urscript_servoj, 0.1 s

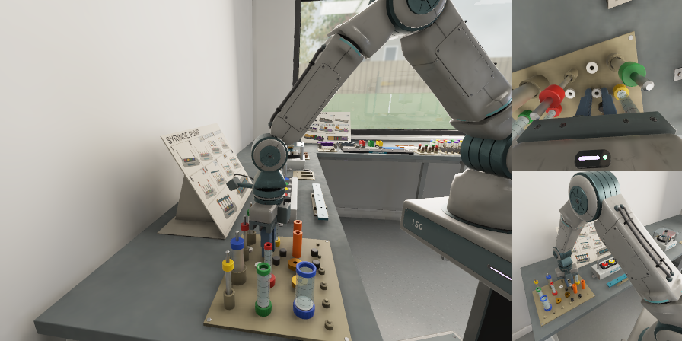R joints 3 41 -4 104 5 36 22, 566 -55 20, -1 0 -100, -53 -85 1, 17. Torso joints 491. Camera 679 421 338, -17 -95 -26, -98 18 -1
servoj([0.0497, 0.7091, -0.0751, 1.8096, 0.0791, 0.6333, 0.3831])
rq_move(214)
set_torso([0.491])

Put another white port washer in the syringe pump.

servoj([0.0487, 0.6950, -0.0766, 1.8103, 0.0779, 0.6463, 0.3838])
rq_move(255)
